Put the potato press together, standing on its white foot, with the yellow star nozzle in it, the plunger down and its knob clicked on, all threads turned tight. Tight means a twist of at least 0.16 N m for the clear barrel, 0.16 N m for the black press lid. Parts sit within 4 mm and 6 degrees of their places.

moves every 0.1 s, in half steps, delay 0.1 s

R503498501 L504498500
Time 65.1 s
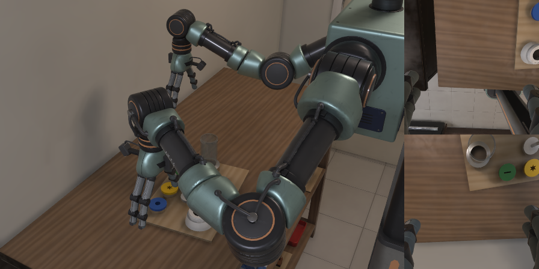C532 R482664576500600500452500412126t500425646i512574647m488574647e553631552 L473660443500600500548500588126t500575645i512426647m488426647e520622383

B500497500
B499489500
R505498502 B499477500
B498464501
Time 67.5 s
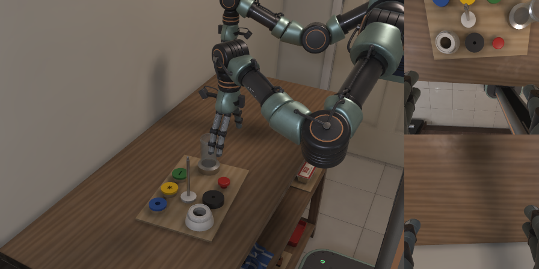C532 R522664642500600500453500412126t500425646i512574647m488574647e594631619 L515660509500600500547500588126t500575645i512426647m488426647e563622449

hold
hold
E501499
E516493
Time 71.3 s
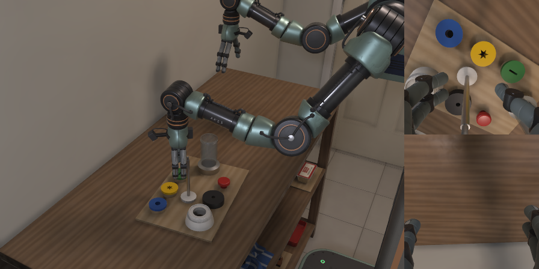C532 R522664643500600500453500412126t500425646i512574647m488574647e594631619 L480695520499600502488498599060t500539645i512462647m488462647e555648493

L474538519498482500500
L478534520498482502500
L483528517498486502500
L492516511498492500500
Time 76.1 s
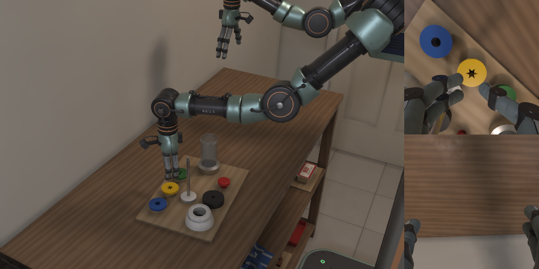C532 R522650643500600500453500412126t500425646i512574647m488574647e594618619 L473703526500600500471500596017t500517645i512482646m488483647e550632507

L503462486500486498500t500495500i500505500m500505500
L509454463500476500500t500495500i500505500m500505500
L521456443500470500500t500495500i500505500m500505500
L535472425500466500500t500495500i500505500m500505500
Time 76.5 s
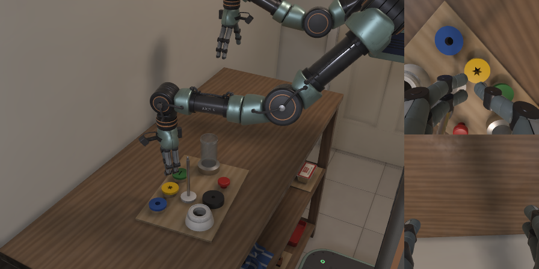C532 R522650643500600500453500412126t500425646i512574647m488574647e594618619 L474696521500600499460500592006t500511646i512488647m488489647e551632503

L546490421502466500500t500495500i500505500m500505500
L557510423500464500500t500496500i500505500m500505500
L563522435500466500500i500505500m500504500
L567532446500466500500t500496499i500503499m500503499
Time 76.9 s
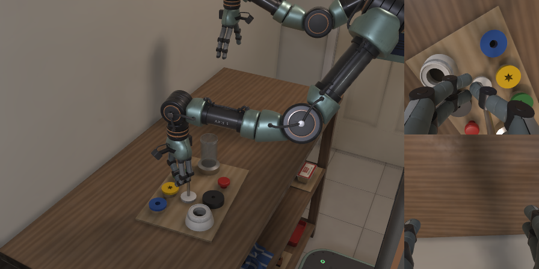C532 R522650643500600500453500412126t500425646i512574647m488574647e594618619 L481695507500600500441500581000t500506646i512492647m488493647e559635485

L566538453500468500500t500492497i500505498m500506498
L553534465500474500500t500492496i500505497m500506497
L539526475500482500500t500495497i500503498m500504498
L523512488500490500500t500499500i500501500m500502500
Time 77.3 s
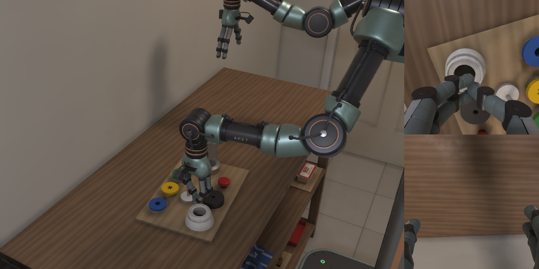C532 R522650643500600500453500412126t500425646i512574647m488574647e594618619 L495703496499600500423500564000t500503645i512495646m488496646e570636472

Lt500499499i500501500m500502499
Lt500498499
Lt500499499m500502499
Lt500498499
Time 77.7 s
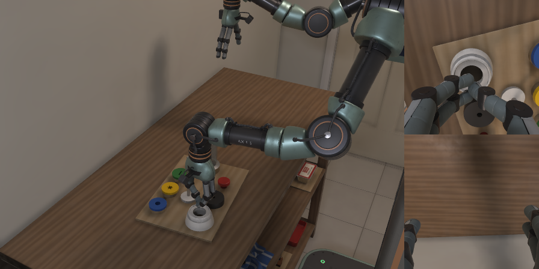C532 R522650643500600500453500412126t500425646i512574647m488574647e594618619 L496705495500600500422500562000t500504645i512495646m488496646e572635470

Lm500502499
hold
hold
hold
hold
Lt500497499
hold
hold
Lt500498499
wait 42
L494498509500508502500t500499500i500501500m500501500
L484496517500516502500t500510501i500490501m500490501
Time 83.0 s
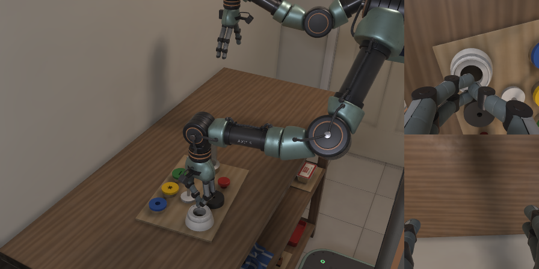C532 R522650643500600500453500412126t500425646i512574647m488574647e594618619 L496705495500600500422500562000t500504645i512495646m488496646e572635470

L477496524498522502500t500526501i500476501m500476501
L473494525498524502500t500532500i500468500m500471500
L472494527498524502500t500528499i500473499m500473499
L470494527497522504500t500516499i500484499m500483499
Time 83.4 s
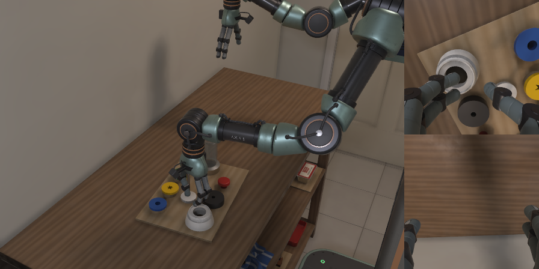C532 R522650643500600500453500412126t500425646i512574647m488574647e594618619 L491704499499600499431500573030t500524646i512477648m488478647e568637476

L471494525499520504500
L473494525500520502500
L471494525500520502500
L470494527498518502500
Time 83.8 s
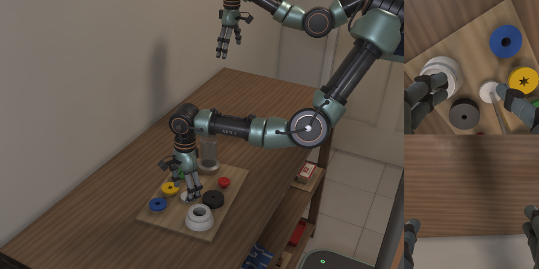C532 R522650643500600500453500412126t500425646i512574647m488574647e594618619 L484704505497600498445500583061t500540645i512462646m488462646e563637484

L472496527497518504500
L474496530499518504500
L478498530499518504500
L480498533499520506500
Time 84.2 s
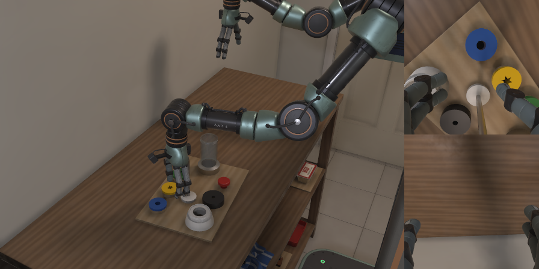C532 R522650643500600500453500412126t500425646i512574647m488574647e594618619 L478704510495600498455500589061t500540645i512461646m488462646e558636491

L483500535499520506500
L487502536497520506500
L491502539497520506500
L496504540497518506500
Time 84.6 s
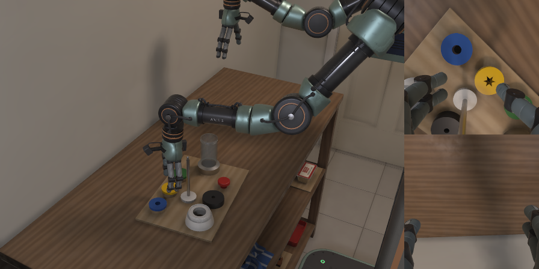C532 R522650643500600500453500412126t500425646i512574647m488574647e594618619 L474704518491600498470500595061t500540645i512461646m488462646e556636498

L500504541499514508500
L505504536499512506500
L506502522499508504500
L502498509
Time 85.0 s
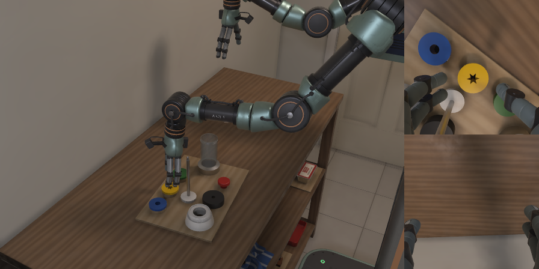C532 R522650643500600500453500412126t500425646i512574647m488574647e594618619 L473706526487599497480500598061t500540645i512461646m488462646e557637504

hold
hold
L504516499500498498500
L504534499501498496500
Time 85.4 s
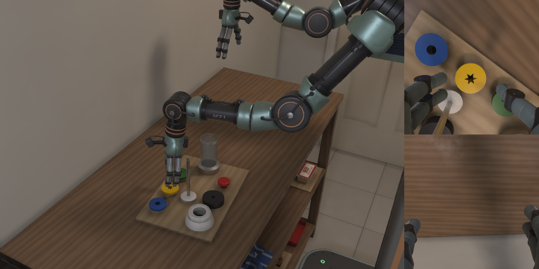C532 R522650643500600500453500412126t500425646i512574647m488574647e594618619 L473706526486599498480500598061t500540645i512461646m488462646e557637504

L504540501501500494500
L502534502t500499500i500501500m500501500
L502528502t500496500i500503500m500503500
L504524501500500500500t500499500i500501500m500501500
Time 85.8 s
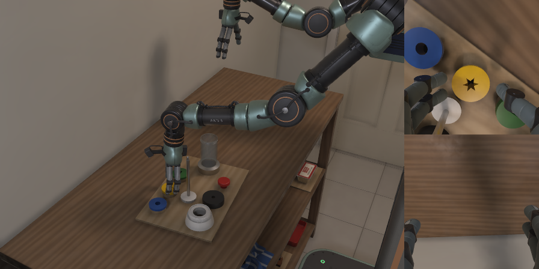C532 R522650643500600500453500412126t500425646i512574647m488574647e594618619 L473715526490599498480500598061t500540645i512462646m488462646e554635507

L504514499t500496500i500503500m500503500
Lt500501500i500500501m500500501
Lt500501500i500500501m500500501
Lt500501500i500499500m500499500
Lt500495500i500505499m500505499
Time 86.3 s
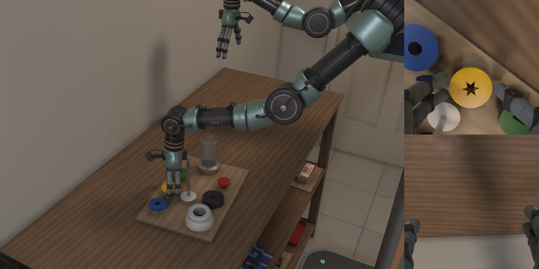C532 R522650643500600500453500412126t500425646i512574647m488574647e594618619 L473718526490599498480500598058t500538645i512463647m488463647e553634509

Lt500495500
L502498500t500495500i500505500m500505500
Lt500495500i500505500m500505500
L504498501t500499500i500505500m500501500
Lt500498500i500501500m500501500
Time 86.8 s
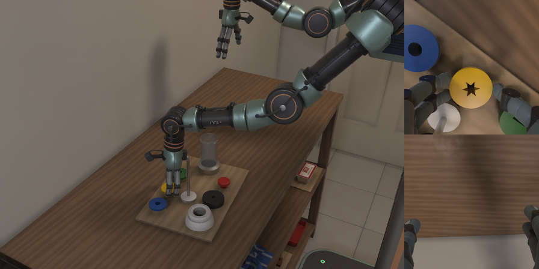C532 R522650643500600500453500412126t500425646i512574647m488574647e594618619 L473718526490599498480500598049t500534646i512468647m488468647e553634509

L504494501t500493498i500504499m500504499
L502472498500498500500t500489498i500506499m500507499
L501446492500494500500
L501428474500482502500t500490498i500508499m500508499
L502426456500470502500t500490498m500509499
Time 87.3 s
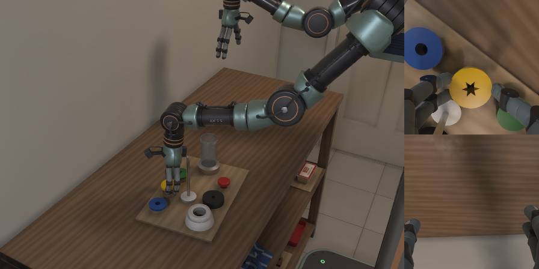C532 R522650643500600500453500412126t500425646i512574647m488574647e594618619 L473714526490599498479500598047t500532645i512468647m488468646e554635507

L518440436498464502500
L537454426498462502500i500508498
L557476423498462502500
L569494426500462502500
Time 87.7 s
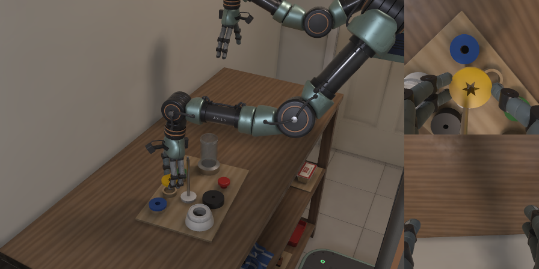C532 R522650643500600500453500412126t500425646i512574647m488574647e594618619 L476701514489599494456500590047t500532645i512468647m488468647e559637494

L576512433500464500500
L576522441500466500500
L563526457500472500500
L548524470500478500500
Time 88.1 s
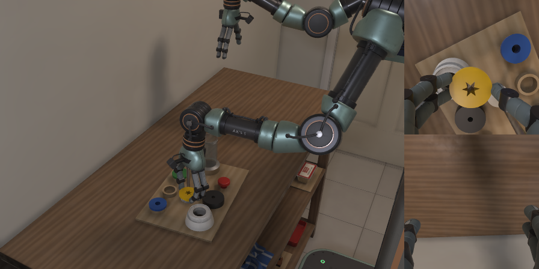C532 R522650643500600500453500412126t500425646i512574647m488574647e594618619 L490702499490599491435500576047t500532645i512469646m488468647e571638476

L525514486500488500500
hold
hold
hold
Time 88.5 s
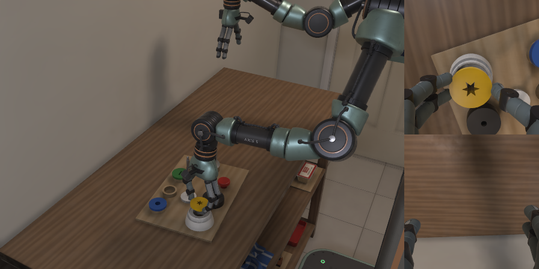C532 R522650643500600500453500412126t500425646i512574647m488574647e594618619 L496706495491599490427500569047t500532645i512469646m488468647e575638471

L502506500503500494500
L500516498506500489500
L500520498506500491500
L502516500505500495500
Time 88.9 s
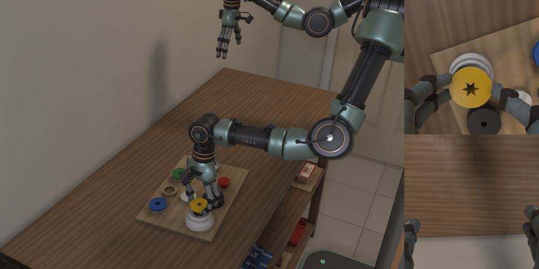C532 R522650643500600500453500412126t500425646i512574647m488574647e594618619 L496708495495600492427502569047t500532645i512469646m488468647e574638473

L504514501
L504510501t500493499i500506499m500506499
Lt500497500i500502500m500502500
L502500500t500501500i500499500m500499500
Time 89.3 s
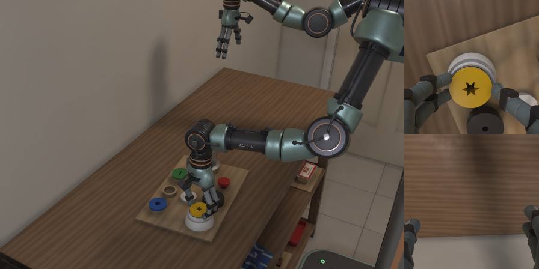C532 R522650643500600500453500412126t500425646i512574647m488574647e594618619 L496711495497600495427502569047t500532645i512469646m488468647e573638474

Lt500502500i500498500m500498500
L502500500t500503500i500497500m500496500
Lt500504500i500496500m500495500
Lt500510500i500492500m500489500
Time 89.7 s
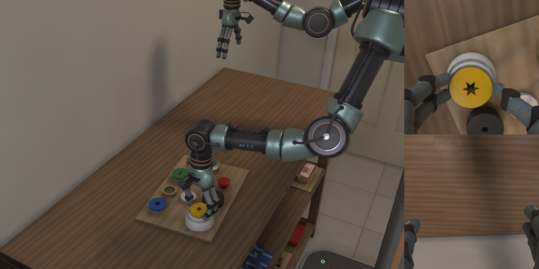C532 R522650643500600500453500412126t500425646i512574647m488574647e594618619 L496712495497600495427502569051t500535646i512467647m488467647e572639474

Lt500508500m500489500
Lt500505500i500494500m500494500
Lm500499500
hold
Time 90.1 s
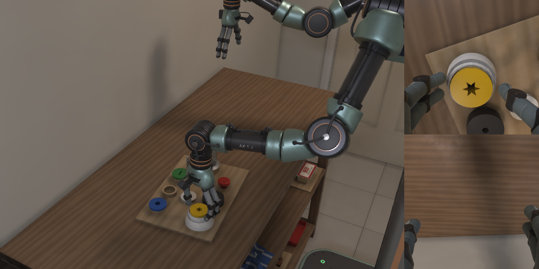C532 R522650643500600500453500412126t500425646i512574647m488574647e594618619 L496712495497600495427502569068t500543646i512459647m488456647e573639474

hold
L511476508t500504500i500496500m500498500
L523454521502502502500
L538438538503504505500
L549434552505504505500
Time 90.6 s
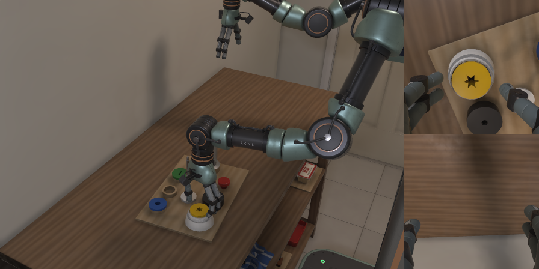C532 R522650643500600500453500412126t500425646i512574647m488574647e594618619 L497709496497600495427502569071t500544646i512457647m488457647e574638472

L544438567506506503500
L531446581506508501500m500499500
L517452593506508501500
L506460597504506499500
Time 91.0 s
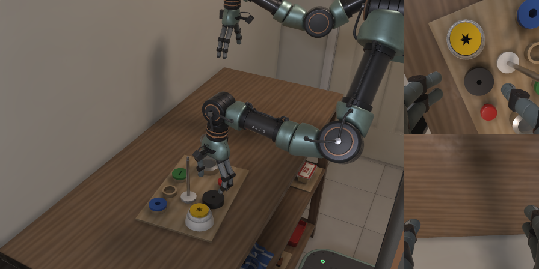C532 R523650643500600500453500412126t500425646i512574647m488574647e594618619 L505697508494600498430497572075t500547646i512455647m488455647e579640471

L500464598502504498500
L495466599502504498500
L494470599501504496500
L491474600
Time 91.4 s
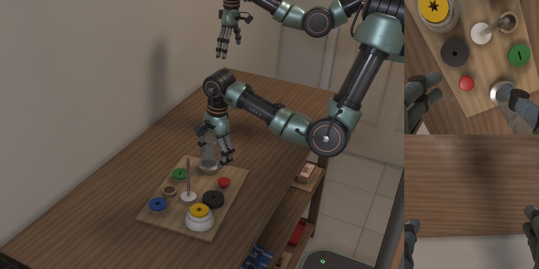C532 R522650643500600500453500412126t500425646i512574647m488574647e594618619 L505688530494600501433495574075t500547646i512455647m488455647e577646490

L492486598499500496500
L494498595499500494500
L498506577497500495500
L500510555499500496500
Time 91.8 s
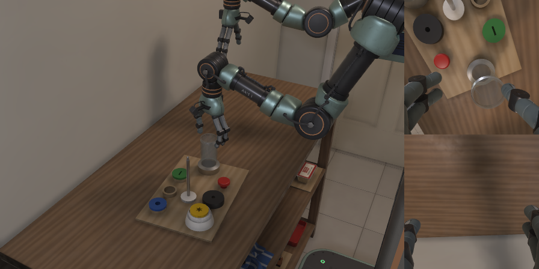C532 R522650643500600500453500412126t500425646i512574647m488574647e594618619 L503685550498600501434498575075t500547646i512455647m488455647e573647514

L501508527
L502502509500500500500
hold
hold
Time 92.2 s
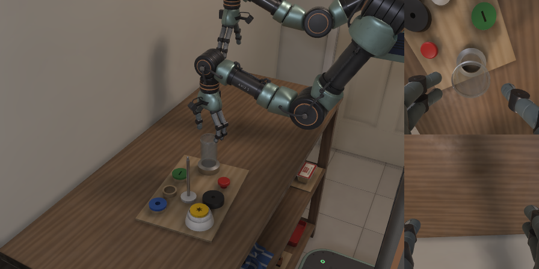C532 R522650643500600500453500412126t500425646i512574647m488574647e594618619 L503687558500600500434500575075t500547646i512455647m488455647e572645522

hold
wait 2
L500500498
hold
hold
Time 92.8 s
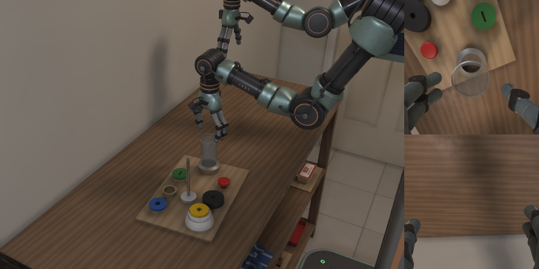C532 R522650643500600500453500412126t500425646i512574647m488574647e594618619 L503687558500600500434500575075t500547646i512455647m488455647e572645522

hold
L504512501
L504526501
L504534501
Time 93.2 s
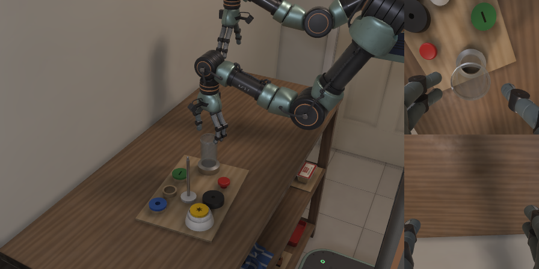C532 R522650643500600500453500412126t500425646i512574647m488574647e594618619 L503689558500600500434500575075t500547646i512455647m488455647e572645522

L502532500t500496500i500504500m500504500
L504530499i500505500m500505500
L504526499t500495500
L502516500t500495500i500505500m500504500
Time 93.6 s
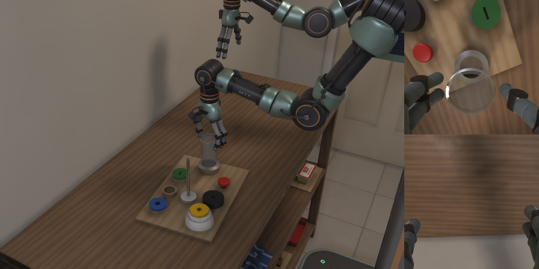C532 R522650643500600500453500412126t500425646i512574647m488574647e594618619 L503696558500600500434500575069t500544646i512458647m488458647e574646521

L502504500t500497500i500502500m500502500
Lt500494499i500505499m500505499
Lt500498500i500502500m500502500
Lt500497500i500503500m500503500
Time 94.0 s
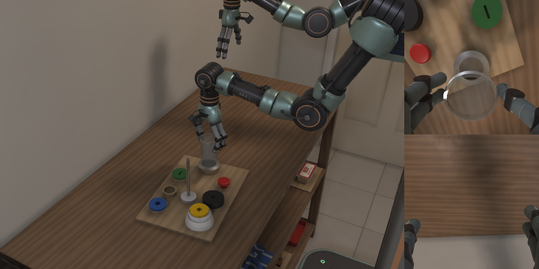C532 R522650643500600500453500412126t500425646i512574647m488574647e594618619 L503698558500600500434500575060t500539645i512462646m488462646e574646521

L502498500t500495500i500505500m500505500
L502500500i500505500
Lt500495500i500505500m500505500
L502494498t500500501i500505500m500505500
L502474488t500496500i500503500m500503500
